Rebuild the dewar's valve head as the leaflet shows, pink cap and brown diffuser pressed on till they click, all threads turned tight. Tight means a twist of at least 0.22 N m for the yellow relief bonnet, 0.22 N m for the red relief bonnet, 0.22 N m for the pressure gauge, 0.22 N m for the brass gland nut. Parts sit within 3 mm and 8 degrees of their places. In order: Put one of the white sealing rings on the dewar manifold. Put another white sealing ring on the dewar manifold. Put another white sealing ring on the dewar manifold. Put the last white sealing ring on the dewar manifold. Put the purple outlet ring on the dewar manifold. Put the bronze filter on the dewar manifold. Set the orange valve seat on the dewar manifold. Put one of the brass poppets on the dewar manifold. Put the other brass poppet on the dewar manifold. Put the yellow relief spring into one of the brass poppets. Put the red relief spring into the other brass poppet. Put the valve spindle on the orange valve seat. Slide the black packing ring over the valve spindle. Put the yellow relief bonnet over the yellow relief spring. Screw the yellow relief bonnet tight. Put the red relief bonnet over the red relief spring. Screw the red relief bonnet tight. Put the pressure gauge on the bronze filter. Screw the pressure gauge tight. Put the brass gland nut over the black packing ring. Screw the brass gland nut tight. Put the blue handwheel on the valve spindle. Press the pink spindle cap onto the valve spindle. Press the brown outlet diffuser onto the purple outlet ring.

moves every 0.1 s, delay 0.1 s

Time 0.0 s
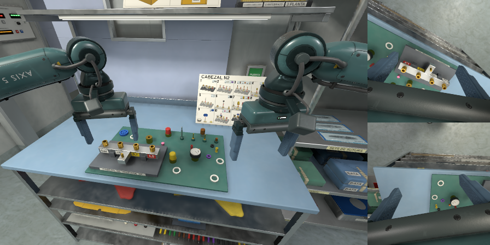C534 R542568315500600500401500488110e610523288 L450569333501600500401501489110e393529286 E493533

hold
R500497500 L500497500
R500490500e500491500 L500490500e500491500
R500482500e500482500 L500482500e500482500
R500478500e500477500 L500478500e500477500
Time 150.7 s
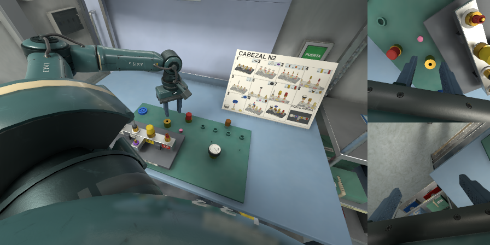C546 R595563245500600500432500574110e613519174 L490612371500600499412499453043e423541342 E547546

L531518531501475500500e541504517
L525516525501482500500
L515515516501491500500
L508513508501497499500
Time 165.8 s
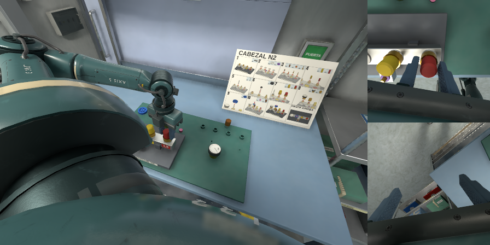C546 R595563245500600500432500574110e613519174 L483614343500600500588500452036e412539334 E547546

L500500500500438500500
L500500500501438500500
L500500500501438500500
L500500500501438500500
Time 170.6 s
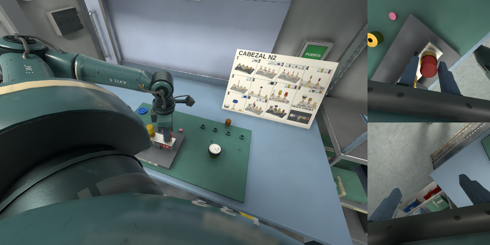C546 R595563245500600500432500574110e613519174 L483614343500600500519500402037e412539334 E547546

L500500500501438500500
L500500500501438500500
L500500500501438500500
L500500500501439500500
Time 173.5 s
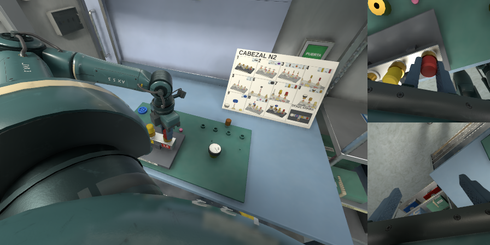C546 R595562245500600500432500574110e613519174 L483613343501600501549500413027e412537333 E547546

L501500500499562501500
L501500500499562501500
L501500500499562501500
L501500500499562500500
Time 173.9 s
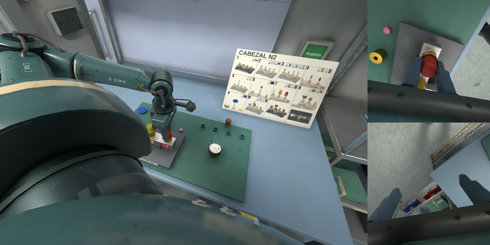C546 R595562245500600500432500574110e613519174 L483613343500600501464500407027e412538334 E547546

L501500500499562500500
L501500499499562500500
L501500499499562501500
L500500499499562501500
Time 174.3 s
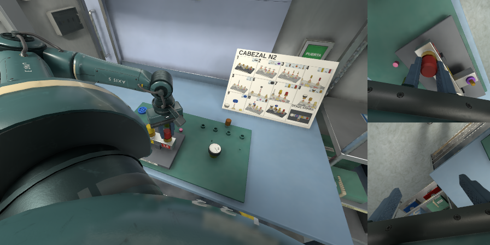C546 R595562245500600500432500574110e613519174 L483614343500600501405501470027e412537334 E547546

L500500499499562501500
L500500499499562501500
L500500499499562502500
L500500499499562502500
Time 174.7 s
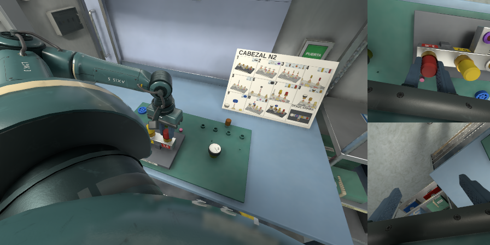C546 R595562245500600500432500574110e613519174 L483614343501600501417500555027e412537333 E547546

L500500499499554502510
L500500500500512501500
L500500500500468501500
L499500500500444501500
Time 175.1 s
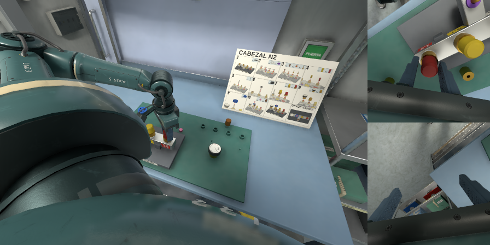C546 R595562245500600500432500574110e613519174 L483614343500600501447500585037e412537334 E547546

L499500500500439500500
L500500500501438500500
L500500500501438500500
L500500500500438500500
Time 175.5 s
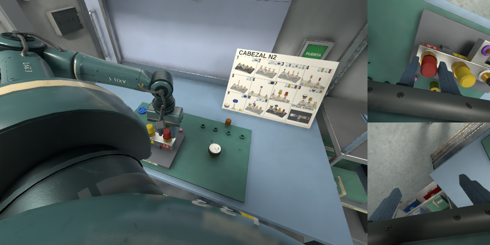C546 R595562245500600500432500574110e613519174 L483614343500600500401500515037e412537334 E547546

L500500500500438500500
L500500500501438500500
L500500500501438500500
L500500500501438500500
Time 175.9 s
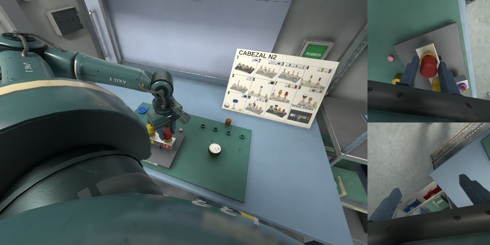C546 R595562245500600500432500574110e613519174 L483614343500600500426500432037e412537334 E547546

L500500500501438500500
L500500500501439500500
L500500500500439500500
L500500500500438500500
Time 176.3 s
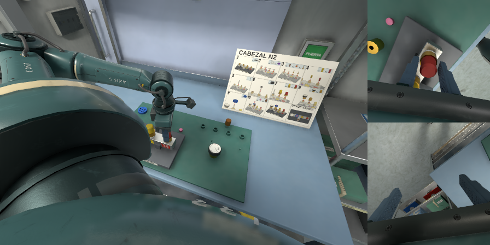C546 R595562245500600500432500574110e613519174 L483614343500600500506500400037e412537334 E547546

L500500500501438500500
L500500500501438500500
L500500500501439500500
L500500500501438500500
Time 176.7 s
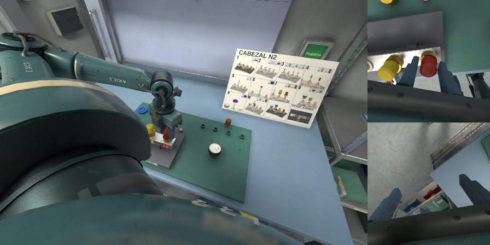C546 R595562245500600500432500574110e613519174 L483614343500600500581500441037e412537334 E547546

L500500500501438500500
L500500500500438500500
Re500499500 L500500500500439500500e499503499
L500500500501439500500
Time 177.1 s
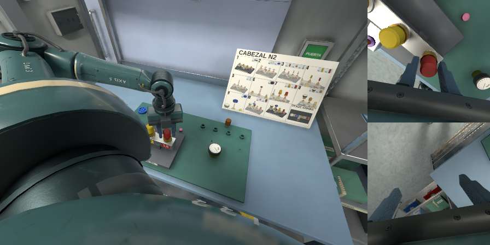C546 R595562245500600500432500574110e613519174 L483614343500600500597500526037e412537334 E547546

L501500501501438500500
L500501500500438500500
L500500500501446500479
L500500500500486500500
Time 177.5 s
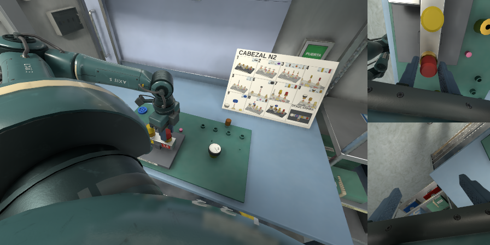C546 R595562245500600500432500574110e613519174 L483614343500600500542500591037e412538334 E547546

L500500500500530500500
L500500500499553500500
L500500500499557500500
L500500500499558500500
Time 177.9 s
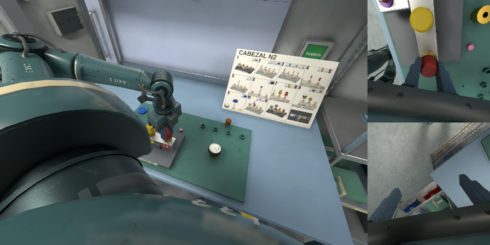C546 R595562245500600500432500574110e613519174 L483614343500600500574500568027e412538334 E547546

L500500500499558500500
L500500500499558500500
L500500500499557501500
L500500500499557501500
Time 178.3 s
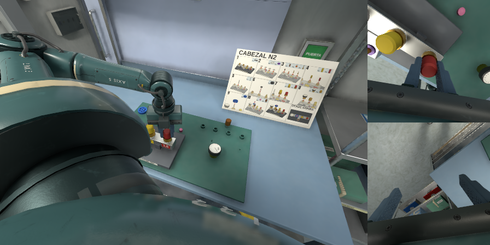C546 R595562245500600500432500574110e613519174 L483614343500600501600500492027e412538334 E547546

L500500500499558501500
L500500500499558501500
L501500500499558501500
L501500500499558501500
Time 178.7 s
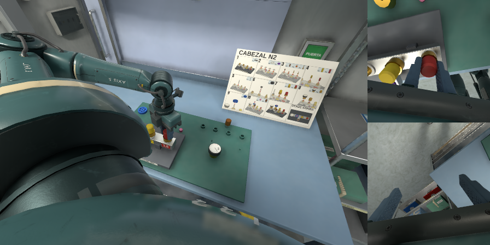C546 R595562245500600500432500574110e613519174 L483614343500600500561500421027e412537334 E547546

L501500500499558500500
L501500500499558500500
L501500500499558500500
L501500500499558500500
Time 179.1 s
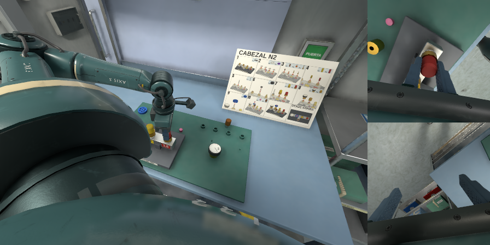C546 R595562245500600500432500574110e613519174 L483614343500600501482501402027e412538334 E547546

L501500499499557500500
L501500499499557500500
L501500499499558501500
L501500499499558501500
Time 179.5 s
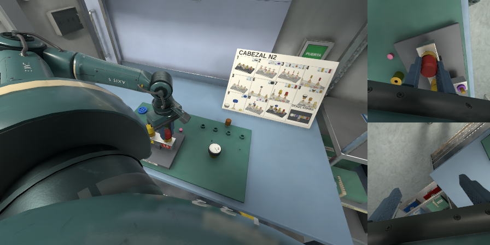C546 R595562245500600500432500574110e613519174 L483614343500600501416501446027e412537334 E547546

L501500499498558501500
L500500499498558501500
L500500499499554501500
L500500499500535501500
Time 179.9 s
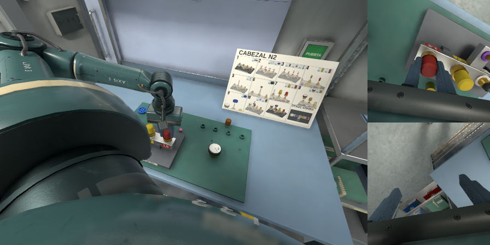C546 R595562245500600500432500574110e613519174 L483614343501600500403501525027e412537334 E547546

L500500500500515501500
hold
hold
L501500500500505500500
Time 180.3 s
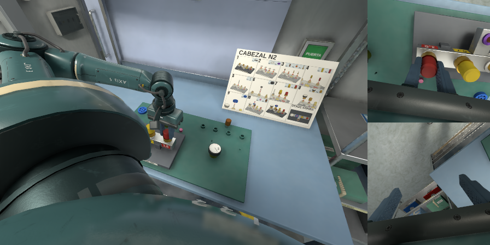C546 R595562245500600500432500574110e613519174 L483614343500600500410500545027e412538334 E547546

L501500500500508500500
L500500500500507500500
hold
hold
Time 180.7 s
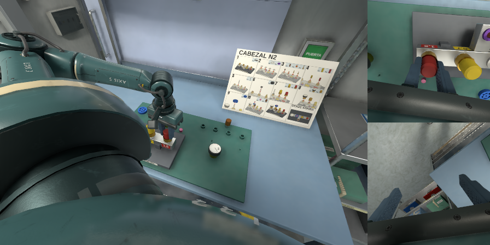C546 R595562245500600500432500574110e613519174 L483614343500600500414500551027e412537334 E547546

hold
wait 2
L500500499500507501500
L500500499500513501500
L500500499500511500500
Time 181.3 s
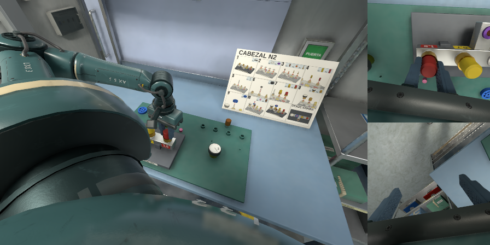C546 R595562245500600500432500574110e613519174 L483614343500600500417500555027e412537334 E547546

hold
hold
hold
L500500500500502501510
hold
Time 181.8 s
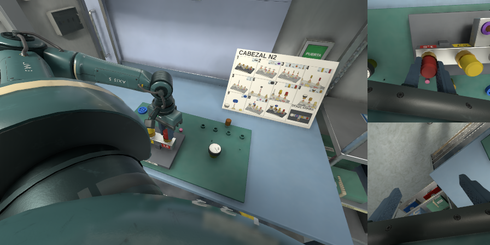C546 R595562245500600500432500574110e613519174 L483614343500600500420500560027e412537334 E547546

hold
hold
L500495501
L500486500
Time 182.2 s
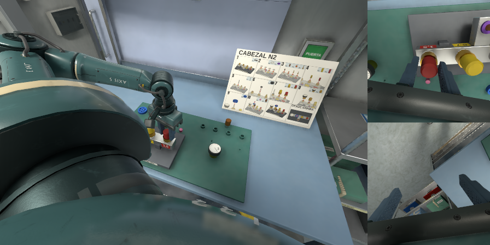C546 R595562245500600500432500574110e613519174 L483614343499600500421500561037e412538334 E547546

L504479500
L510474499
L523480497500500500528
L540492494
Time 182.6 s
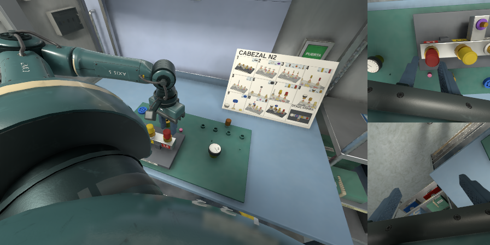C546 R595562245500600500432500574110e613519174 L486605343499600500421499561037e412537334 E547546

L551506493
L555515493
L553522492
L552525492
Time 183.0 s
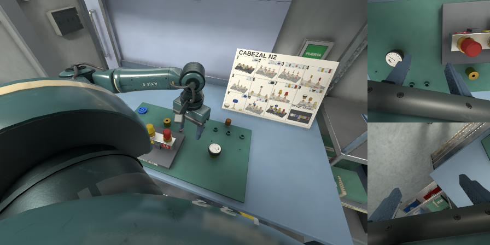C546 R595562245500600500432500574110e613519174 L507608340499600500421499561065e429559342 E547546

L548526493
L542524494
L530520495
L518517497
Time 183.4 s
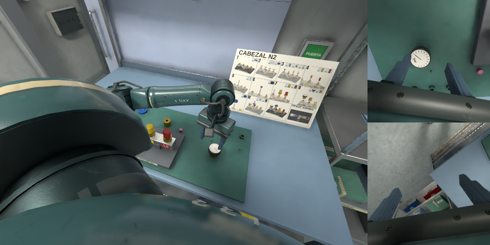C546 R595562245500600500432500574110e613519174 L525618337499600500421499561065e450573344 E547546

L508512499
hold
hold
hold
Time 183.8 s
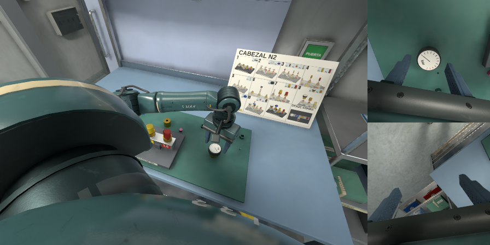C546 R595562245500600500432500574110e613519174 L529622337499600500421499561065e455576343 E547546

hold
L500505500
L500511501
L499515501
L499515501
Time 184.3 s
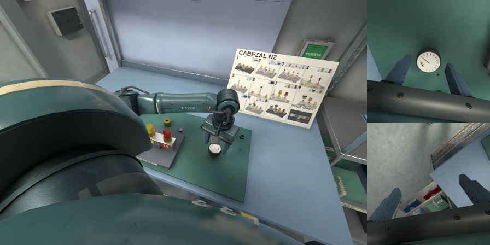C546 R595562245500600500432500574110e613519174 L529625337500600500421500561065e455577342 E547546

L500512500
L500509500500501500479
hold
hold
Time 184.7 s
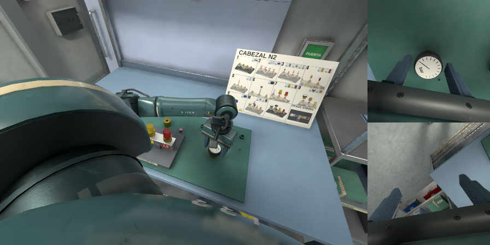C546 R595562245500600500432500574110e613519174 L529629337499600500421500562059e454578342 E547546

L500500500
hold
hold
L500499500500498500493
L499494500500489500504
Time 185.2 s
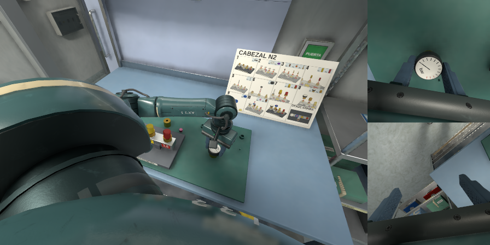C546 R595562245500600500432500574110e613519174 L528629337499600500421500562049e454578342 E547546

L497487501501478500500
L488478504501464500500
L479471506501453499500
L470468508500448499500
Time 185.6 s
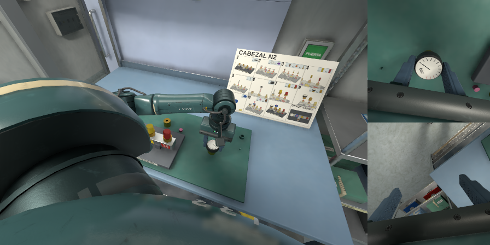C546 R595562245500600500432500574110e613519174 L525623338500600501404499527049e452578342 E547546

L466469509500447500500
L464469510500446501500
L463469510500446501500
L463469511500446500500
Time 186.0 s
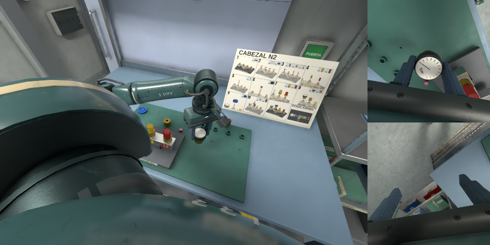C546 R595562245500600500432500574110e613519174 L511610342500600500412500453049e439571342 E547546

L463470511501447500500
L461473511501447500500
L459478511500447500500
L458483511500448500500
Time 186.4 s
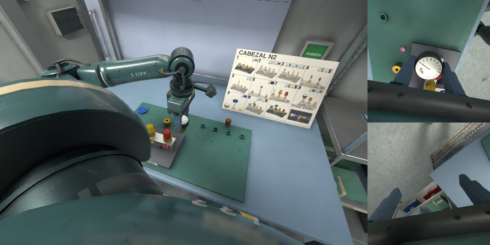C546 R595562245500600500432500574110e613519174 L495598346500600501470501405049e423556340 E547546

L457486512500449501500e468416473
L455488512501449501500e478422467
L453489513501448500500e484436463
L452490513501448500500e487451463
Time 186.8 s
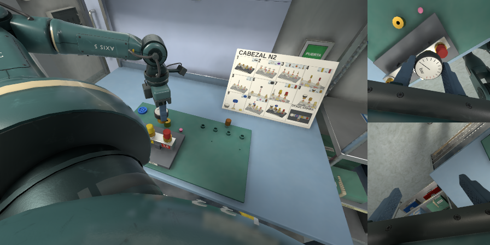C546 R595562245500600500432500574110e613519174 L477593351500600500542500409049e409523329 E547546

L452490514501447500500
L453491513501447501500
L453492512500448501500
L453495512500448501500
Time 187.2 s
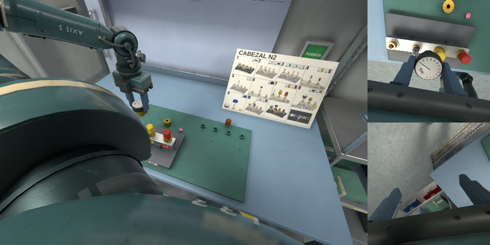C546 R595562245500600500432500574110e613519174 L457590356500600500594500465049e405506314 E547546

L454501512501448500500
L460513510501448501500
L467524508500449501500
L475529506500457501500
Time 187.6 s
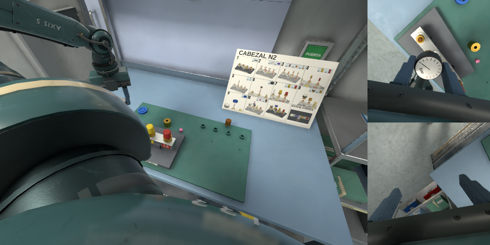C546 R595562245500600500432500574110e613519174 L440593361500600500592500539049e405499307 E547546

L483527504501468500500
L491520502501482500500
L496514500
L499507500
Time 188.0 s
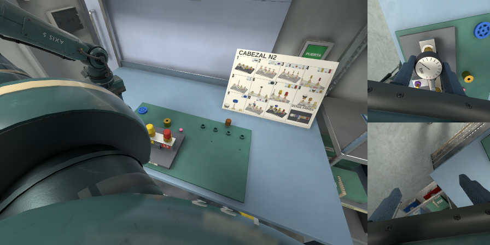C546 R595562245500600500432500574110e613519174 L433603363500600501569499572049e407500311 E547546

hold
hold
hold
L500504500
L500508501
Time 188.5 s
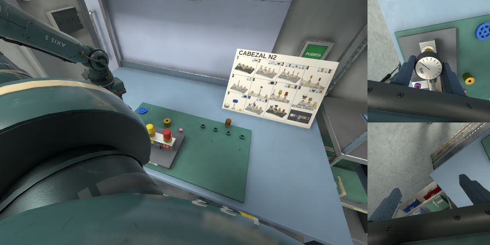C546 R595562245500600500432500574110e613519174 L433605363500600501570500572049e407501312 E547546

L500508500
L501506500
L502504499
L501504499
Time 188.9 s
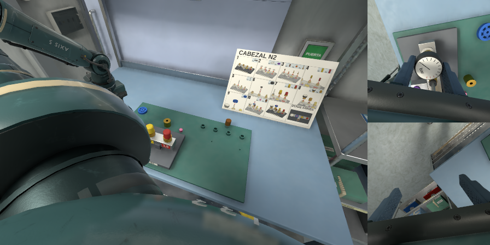C546 R595562245500600500432500574110e613519174 L433608363500600501570500572049e407502314 E547546

hold
L500501499
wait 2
L500500499
Le498503499
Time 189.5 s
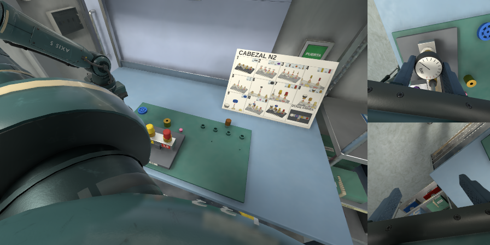C546 R595562245500600500432500574110e613519174 L434608363500600501570499572049e407502315 E547546

L499499500
hold
L499500501
L500500501
